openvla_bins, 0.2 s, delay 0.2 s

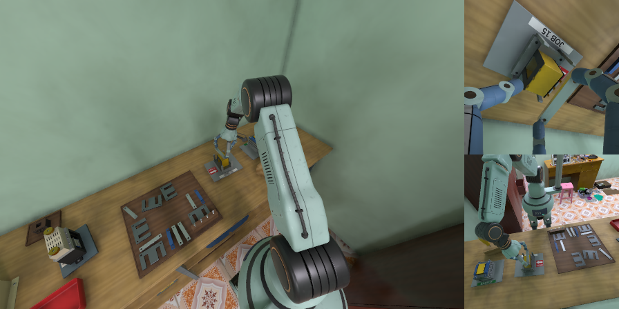R -41 -28 874, -23 74 64, -78 26 -57, 79, tips 0 -35 145, 48 22 147, -49 23 146. Base. Camera 768, 0 -68 -73

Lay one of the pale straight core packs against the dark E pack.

145 141 156 122 131 138 115 128 128 128 128 128 128 128 128 128 128 128 128
